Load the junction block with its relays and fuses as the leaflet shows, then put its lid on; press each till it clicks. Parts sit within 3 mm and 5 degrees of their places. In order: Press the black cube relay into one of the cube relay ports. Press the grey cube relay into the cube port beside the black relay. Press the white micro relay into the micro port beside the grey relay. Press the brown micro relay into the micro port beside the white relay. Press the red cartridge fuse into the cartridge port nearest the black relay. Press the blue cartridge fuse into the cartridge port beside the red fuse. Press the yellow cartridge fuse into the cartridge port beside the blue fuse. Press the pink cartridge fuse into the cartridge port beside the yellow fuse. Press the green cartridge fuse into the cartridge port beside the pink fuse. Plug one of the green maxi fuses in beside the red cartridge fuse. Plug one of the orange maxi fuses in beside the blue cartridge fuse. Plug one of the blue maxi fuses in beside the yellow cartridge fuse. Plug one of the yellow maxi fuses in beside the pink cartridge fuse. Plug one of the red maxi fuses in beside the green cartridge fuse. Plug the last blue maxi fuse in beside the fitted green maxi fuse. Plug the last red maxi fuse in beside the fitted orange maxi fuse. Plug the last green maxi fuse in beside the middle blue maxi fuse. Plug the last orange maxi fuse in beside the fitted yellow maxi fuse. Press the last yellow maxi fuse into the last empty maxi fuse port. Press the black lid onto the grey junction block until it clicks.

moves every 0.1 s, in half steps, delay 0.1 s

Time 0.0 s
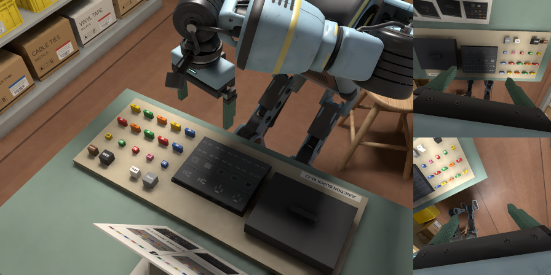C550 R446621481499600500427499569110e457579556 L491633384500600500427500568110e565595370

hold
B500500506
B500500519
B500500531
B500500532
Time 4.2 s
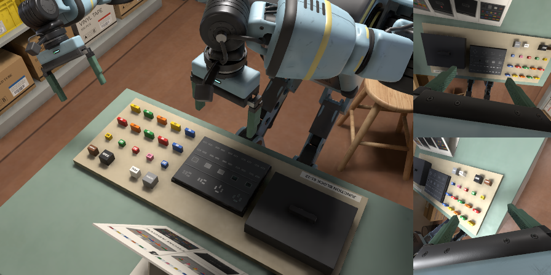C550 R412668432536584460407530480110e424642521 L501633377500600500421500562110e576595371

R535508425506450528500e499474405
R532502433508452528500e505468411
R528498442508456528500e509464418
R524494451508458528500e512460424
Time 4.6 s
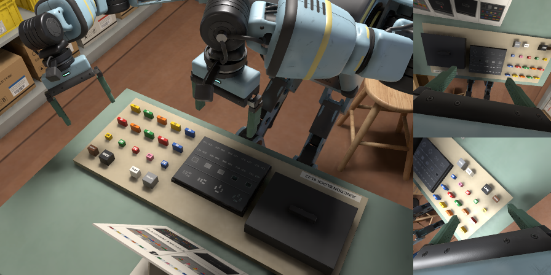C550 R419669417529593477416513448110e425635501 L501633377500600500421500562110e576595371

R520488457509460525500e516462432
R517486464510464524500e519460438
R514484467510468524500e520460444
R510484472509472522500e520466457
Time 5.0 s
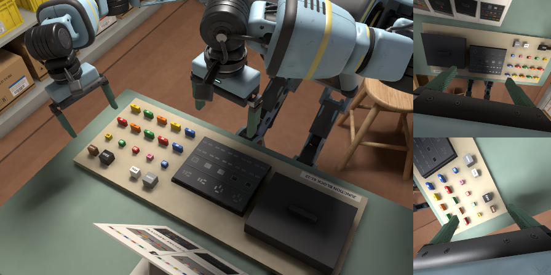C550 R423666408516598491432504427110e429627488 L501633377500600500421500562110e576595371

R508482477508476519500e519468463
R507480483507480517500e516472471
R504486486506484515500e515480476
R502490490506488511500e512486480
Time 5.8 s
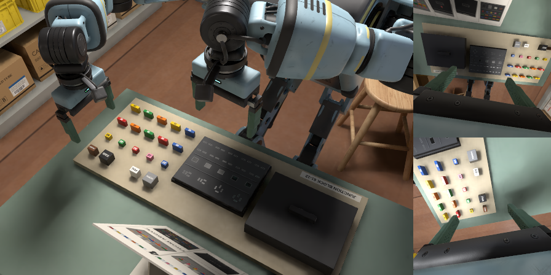C550 R425661403500600500448500415110e434619478 L501633378500600500421500562110e576595371

hold
R500500500500500500480 L510500490
R500502500500500500460 L525500478
R500510500 L543500461
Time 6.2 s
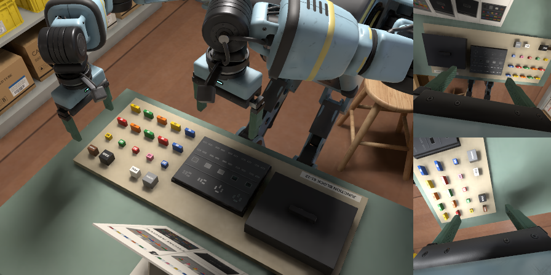C550 R425661403500600500448500415086e434619478 L503633375500600500421500562110e579595369

R500522500500500500464 L558500447
R500540500 L573500432e570512474
R500556500500500500482 L585500421e580512476
R500570500 L591500415e582516479
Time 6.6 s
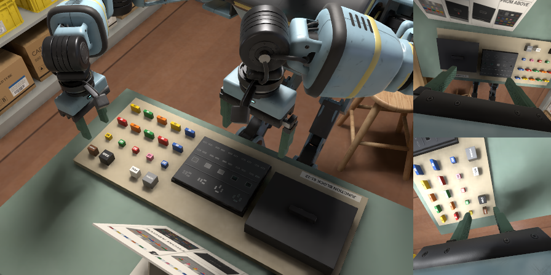C550 R425669403500600500448500415039e433623479 L518633361500600500421500561110e593598364

R500578500 L591500415e577518484
R500572500 L591502415e573518488
R498556501498500501500 L587500417500500500500e566518492
R498538501 L576500430e552516495
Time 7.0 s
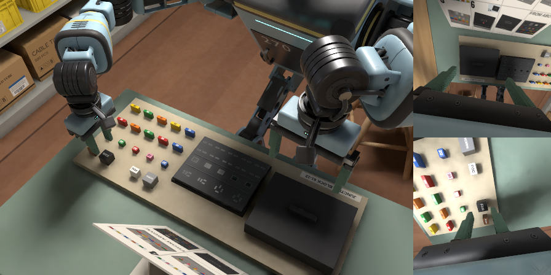C550 R424683403500600500448500415039e432629480 L536633344500600500421500562110e606601361

R500522500 L559500446e538512498
R500514500 L539500463e522506499
R500512500 L523500479
R500506500 L509500491
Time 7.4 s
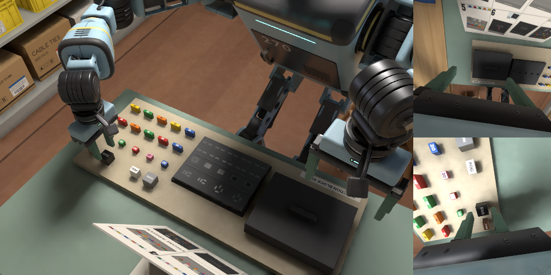C550 R424688403500600500448499415039e432632480 L548633333500600500421500562110e616604360

L504500498
hold
hold
R500520500501500502500
R500538500503502501494 L498500501
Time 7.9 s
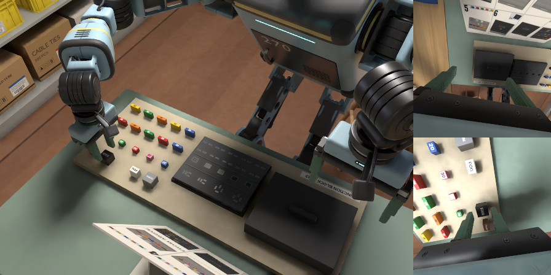C550 R424688403500600499448499415039e432632480 L548633333500600500421500561110e616604360

R500534500503502501500
R499516498
R500508500
hold
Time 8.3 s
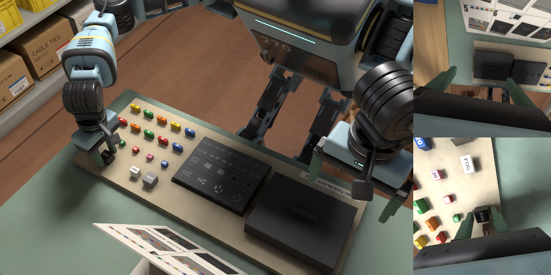C550 R424695403499600501447500415039e432635479 L548633333500600500421500561110e616604360

hold
R500500500500500500467
hold
hold
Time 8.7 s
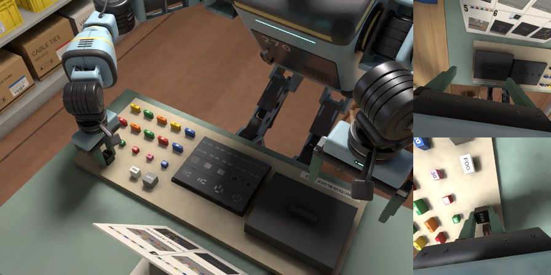C550 R424695403499600501447500415027e432635479 L548633333500600500421500561110e616604360

hold
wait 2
R500488500
R500476500
R500466500
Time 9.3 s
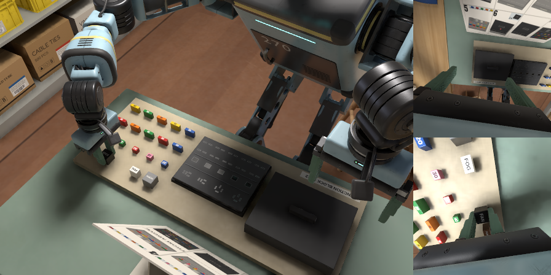C550 R424692403499600501447500415027e432634480 L548633333500600500421500561110e616604360

R502462499
R510460497
R523466492e504476495
R545478483
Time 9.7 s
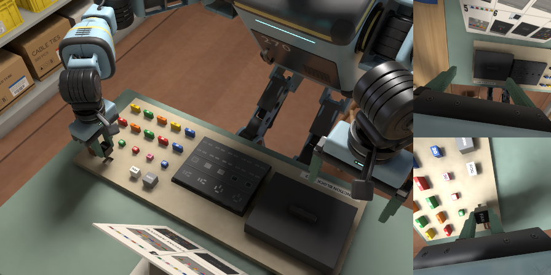C550 R427685402499600501447500415027e432630479 L548633333500600500421500561110e616604360

R567486473
R592494465
R605498458
R613502456e536492445
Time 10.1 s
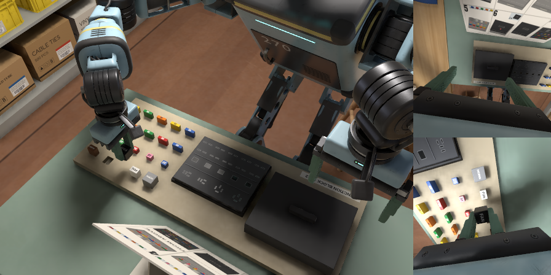C550 R445683395498600501447500415027e437629471 L548633333500600500421500561110e616604360

R613500458502500499500
R615500457
R613500456
R612500454
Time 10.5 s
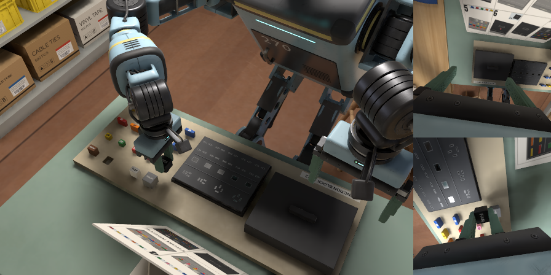C550 R470683385499600501447500415027e447629458 L548633333500600500421500561110e616604360

R613500456e565496443
R614500455e574494443
R611500457500498500500e581500443
R594500464e575500453
